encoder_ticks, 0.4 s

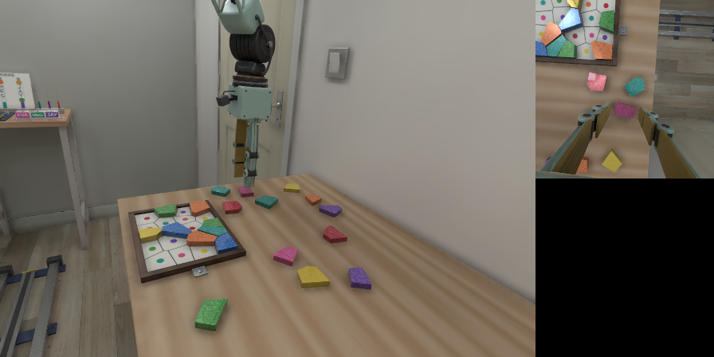R joints -29 52 87 1 42 -147, 795 422 62, -3 -1 -100, 8 100 -1, 68. Torso joints 154. Camera 470 -277 356, 47 81 -37, 88 -48 7
1722,2641,3037,2056,2531,374,68,154

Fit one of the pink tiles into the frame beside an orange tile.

1720,2646,3039,2047,2511,385,68,154
